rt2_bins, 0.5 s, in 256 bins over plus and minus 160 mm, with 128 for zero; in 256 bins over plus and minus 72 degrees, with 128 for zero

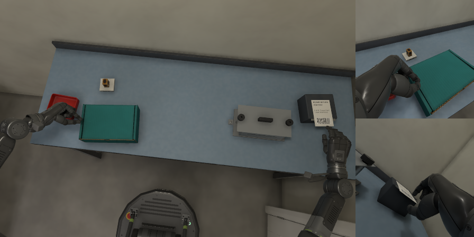R 567 -661 84, 77 -8 -63, 63 7 77, 14, tips 15 26 124, 15 67 125, 6 43 75, -10 41 66, -21 39 59. L 500 333 108, -6 -58 -81, -99 11 0, 0, tips 14 -38 123, 19 -49 125, 7 -44 68, -10 -42 61, -21 -40 55. Base. Camera 285 -94 1050, 27 3 -96, 12 -99 0

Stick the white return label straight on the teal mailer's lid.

0 142 130 128 128 128 128 217 128 128 128 128 128 128 128 128 128 128 128 128 128 128 128 128 128 128 128 128 128 255 128 128 128 128 128 128 128 128 128 128 128 128 128 128 128 128 128 128
